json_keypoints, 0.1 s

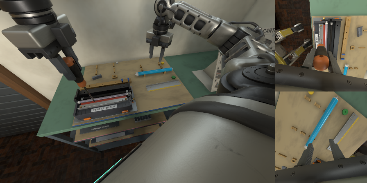R 402 -403 148, 0 0 -100, -94 -34 0, 45. L 383 -29 248, 0 0 -100, 78 -63 0, 33. Base. Head -38 51. Camera 100 -46 419, 50 -38 -78, -61 -79 0
{"right": {"points": [402.3, -402.7, 267.9, 432.8, -391.6, 147.9, 371.2, -413.8, 148.0]}, "left": {"points": [383.3, -28.8, 368.0, 403.5, -45.7, 248.0, 362.4, -12.4, 248.0]}, "base": [0.0, 0.0, 0.000], "head": [-0.656, 0.894]}

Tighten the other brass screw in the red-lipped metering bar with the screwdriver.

{"right": {"points": [402.0, -402.8, 267.6, 432.5, -391.7, 147.6, 370.9, -413.9, 147.7]}, "left": {"points": [375.0, -47.5, 368.2, 384.3, -49.9, 248.2, 364.5, -45.6, 248.3]}, "base": [0.2, 0.2, 0.000]}
